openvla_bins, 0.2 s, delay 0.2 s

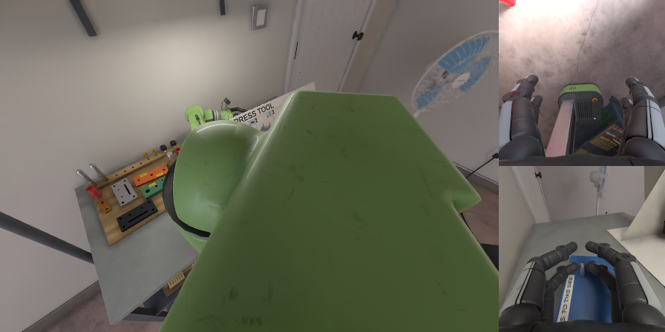R -10 -244 906, 88 -12 47, 42 69 -60, 11, tips 18 -14 147, 18 13 147, -18 14 147, -18 -14 146. L -85 883 32, 0 66 75, -98 -16 14, 126, tips 18 74 147, 18 -74 147, -18 -74 147, -18 74 147. Base. Head -83 49. Camera 1417, 0 -66 -75

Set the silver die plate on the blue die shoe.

128 127 127 128 128 128 28 128 128 128 128 128 128 128 128 128 128 128 128 128 128 128 128 128 128 255 128 128 128 128 128 128 128 128 128 128 128 128 128 128 128 128 128
